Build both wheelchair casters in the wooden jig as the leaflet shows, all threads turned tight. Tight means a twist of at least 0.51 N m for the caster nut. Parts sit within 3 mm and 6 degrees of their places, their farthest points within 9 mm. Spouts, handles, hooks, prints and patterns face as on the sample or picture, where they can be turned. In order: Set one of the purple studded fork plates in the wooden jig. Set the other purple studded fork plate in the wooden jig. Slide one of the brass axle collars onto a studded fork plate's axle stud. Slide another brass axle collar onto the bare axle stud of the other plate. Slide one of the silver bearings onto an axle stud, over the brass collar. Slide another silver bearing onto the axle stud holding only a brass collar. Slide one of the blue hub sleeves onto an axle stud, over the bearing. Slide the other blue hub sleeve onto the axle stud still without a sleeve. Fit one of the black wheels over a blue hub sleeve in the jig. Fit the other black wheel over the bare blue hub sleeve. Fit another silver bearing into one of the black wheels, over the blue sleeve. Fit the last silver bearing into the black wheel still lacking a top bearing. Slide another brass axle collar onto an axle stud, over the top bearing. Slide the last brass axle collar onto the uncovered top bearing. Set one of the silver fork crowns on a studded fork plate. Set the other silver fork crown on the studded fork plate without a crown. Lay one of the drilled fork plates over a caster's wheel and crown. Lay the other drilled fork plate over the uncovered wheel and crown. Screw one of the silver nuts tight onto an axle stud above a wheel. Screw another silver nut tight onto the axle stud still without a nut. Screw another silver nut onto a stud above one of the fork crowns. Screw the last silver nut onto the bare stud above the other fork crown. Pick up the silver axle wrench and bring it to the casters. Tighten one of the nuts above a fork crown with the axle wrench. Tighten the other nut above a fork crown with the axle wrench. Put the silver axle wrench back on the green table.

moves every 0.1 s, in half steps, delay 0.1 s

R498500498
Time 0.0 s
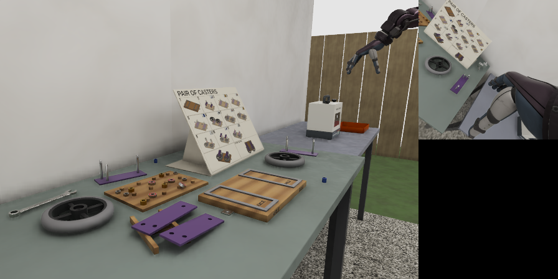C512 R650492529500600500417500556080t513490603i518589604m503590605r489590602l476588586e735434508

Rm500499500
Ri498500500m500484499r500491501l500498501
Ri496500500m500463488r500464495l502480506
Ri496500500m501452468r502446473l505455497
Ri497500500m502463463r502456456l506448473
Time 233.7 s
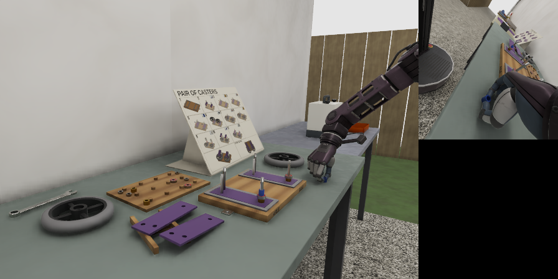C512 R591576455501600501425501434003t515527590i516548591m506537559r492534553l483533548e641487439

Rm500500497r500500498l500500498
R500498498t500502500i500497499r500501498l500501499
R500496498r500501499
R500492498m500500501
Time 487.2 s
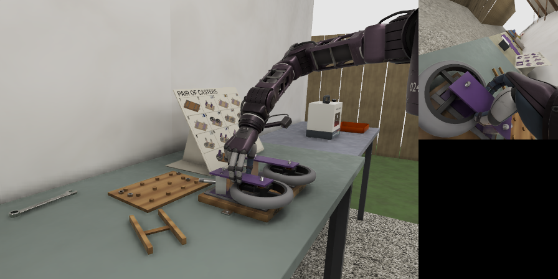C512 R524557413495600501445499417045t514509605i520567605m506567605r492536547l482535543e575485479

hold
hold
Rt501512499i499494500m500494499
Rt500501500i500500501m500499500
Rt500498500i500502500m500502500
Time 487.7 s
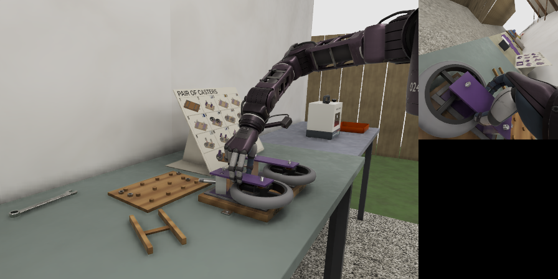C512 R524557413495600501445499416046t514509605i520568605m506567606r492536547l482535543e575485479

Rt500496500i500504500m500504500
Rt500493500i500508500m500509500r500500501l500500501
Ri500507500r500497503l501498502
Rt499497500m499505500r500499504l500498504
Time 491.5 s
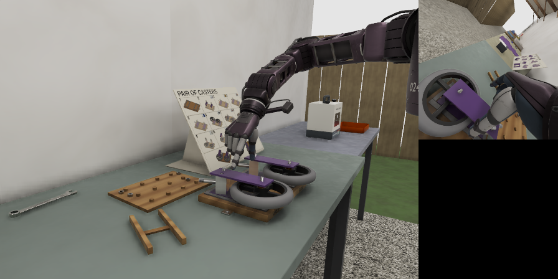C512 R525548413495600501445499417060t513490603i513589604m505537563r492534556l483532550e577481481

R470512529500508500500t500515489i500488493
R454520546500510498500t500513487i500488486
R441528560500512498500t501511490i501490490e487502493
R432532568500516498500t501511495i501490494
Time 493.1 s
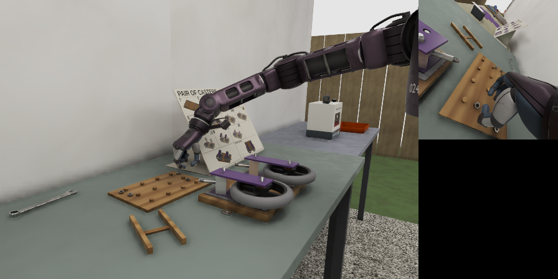C512 R488565450500600500424500435009t514523589i515553590m505536561r492534554l482533549e565495471

R502504498500496500500
R500510498500492500500
R500520500500488500500
R500530500500486500500
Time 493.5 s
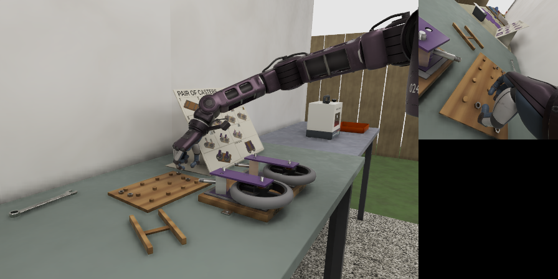C512 R488566450500600500426500433012t514522590i514557591m505536563r492534556l482533550e565496470

R500536498500490500500
R500534498
R502526498
R502516498
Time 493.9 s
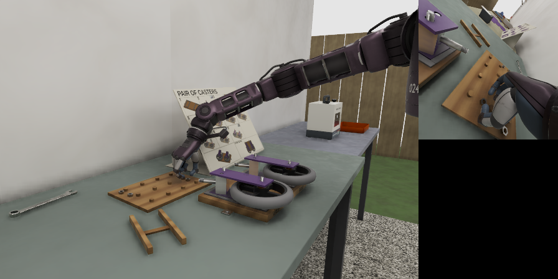C512 R488573450500600500431500428012t514522590i514557591m505536563r492534556l482533551e562502466

hold
hold
R502502500i500501501
hold
R502502498500498500500
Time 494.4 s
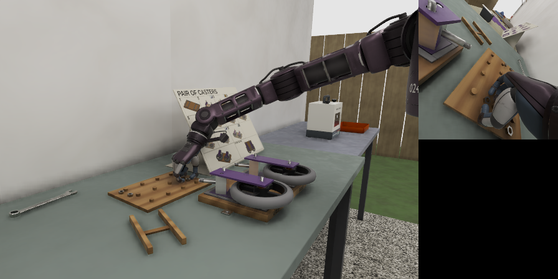C512 R488575450500600500431500428012t514522590i514557591m505536563r492534556l482533551e562503464

hold
hold
Rt501505500i500496501
hold
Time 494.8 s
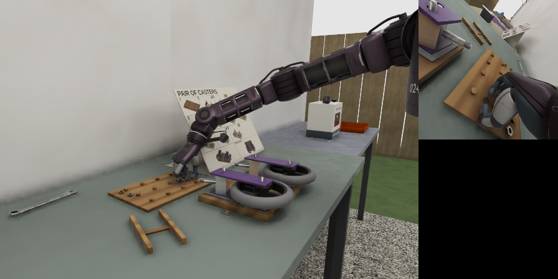C512 R488575450500600499431499427012t514522590i515557591m505536563r492534556l482533551e562504464

Ri500496500
Rt500502500i500495500
Rt500501500
Rt500501500i501496501
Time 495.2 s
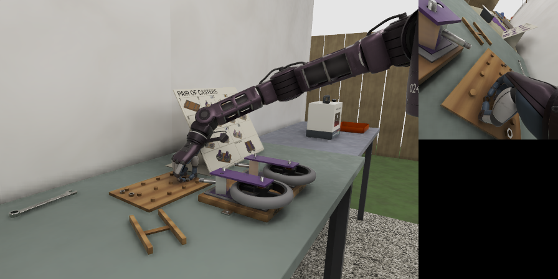C512 R488575450500600499431499427005t515526590i515553591m505536563r492534556l482533551e562504464

Rt500497500i501496501
Rt500500499i500499500m500500499r500500499l500500499
Rt500503498i500498498m500500497r500500497l500500498
Ri500500499
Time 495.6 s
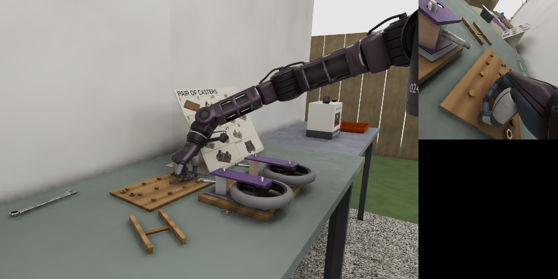C512 R488575450500600499431499427005t515525590i516548591m505536562r492534556l482533550e562504464

Rt500505499i500498500m500500497l500500498
Rm500500497r500500498l500500498
Ri500497500r500500498
Rm500500497r500500498l501500498
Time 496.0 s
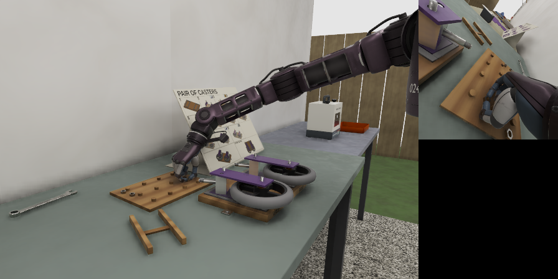C512 R488575450500600499431499427003t515527590i515549591m505537559r492534553l482533548e562504464

Rr500500498
Rm500500498r500500498l500500498
R502500500
R502498500
R502492498t501504499m500501499r499501499l500501499
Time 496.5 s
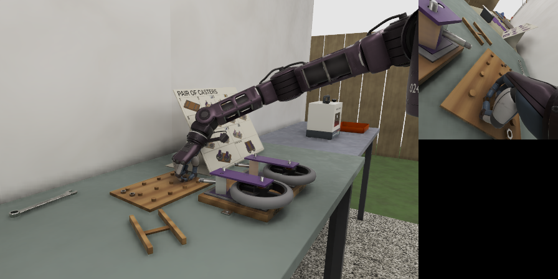C512 R488575450500600499432499427003t514527590i515549591m505537555r492533550l482533545e562504464

R502484498i501496499e501482506
R502468496
R503452494502496500500
R509434489500490500500i500495498r500501499
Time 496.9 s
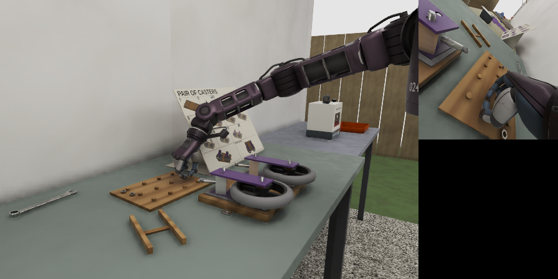C512 R488571450500600500432500427003t515528590i516549592m505538554r491534549l482534544e562500466

R511416485500486500500
R514404481500484500500
R514400479500482500500
R518410474500476500500e509454515
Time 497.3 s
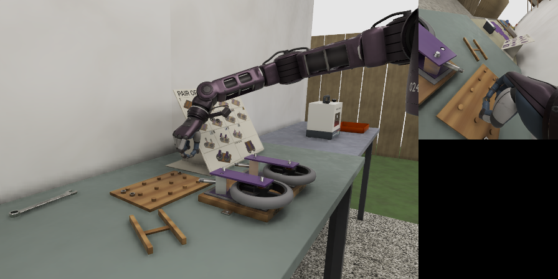C512 R490554447500600500439500421003t515527590i515549592m505538554r492535548l482534544e565491471

R523428468500468500500e503464508
R530454457500458498500e496480498
R537476446500448498500e491494493
R541494438500442500500e485504487
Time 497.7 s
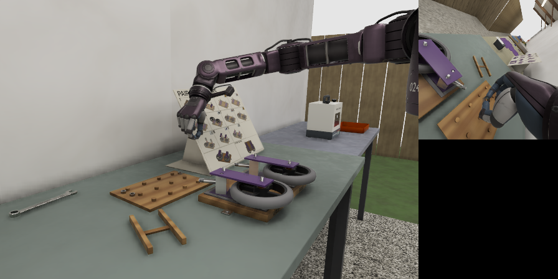C512 R495541440500600500461500408003t515527590i515549592m505538554r492535548l482534544e566484473

R540504436500440500500e482506484
R539508442500444500500
R534512451500452498500
R523510466500468498500
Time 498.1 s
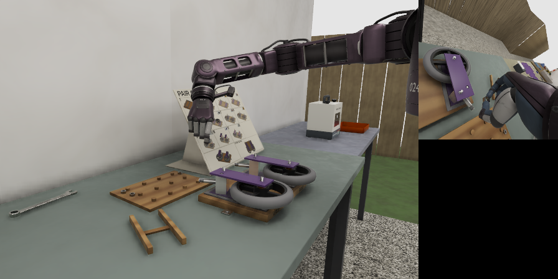C512 R503542428499600500502500400003t515527590i515549592m505538554r492535548l482534544e562485470

R513506483
R506502495500496500500
hold
R500498498
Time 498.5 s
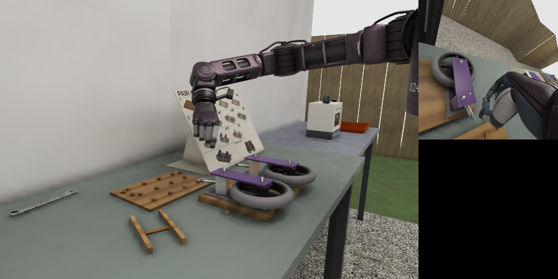C512 R505543425500600500512500401003t515527590i515549592m505538554r492535548l482534544e561486468

hold
B499499499
B495496490
B486489474
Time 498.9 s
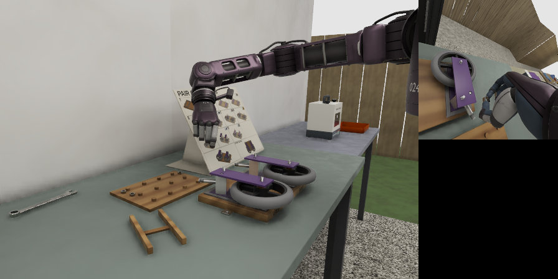C512 R505543425500600500512500401003t515527590i515549592m505538554r492535548l482534544e561486468

B476482457
B468477445
B464475438
R504498498 B465476439
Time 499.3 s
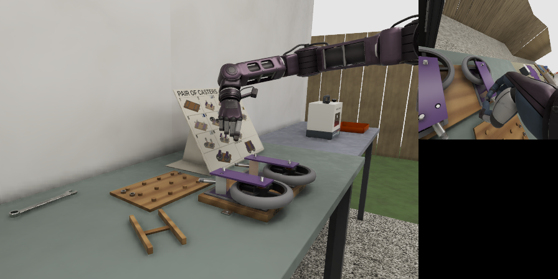C512 R526543449500600500498500400003t515527590i515549592m505538554r492535548l482534544e583486482

B470480448
R495500492500500500500 B478485462
B488491479
hold
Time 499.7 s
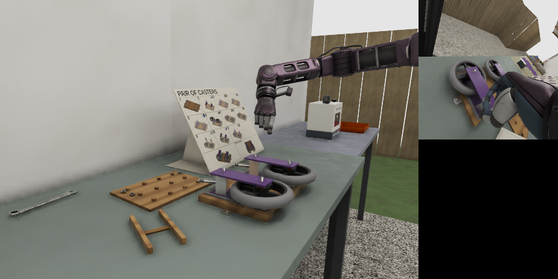C512 R553542470499600500483500401003t515527590i515549592m505538554r492535548l482534544e617486496

Ri501495497
hold
hold
hold
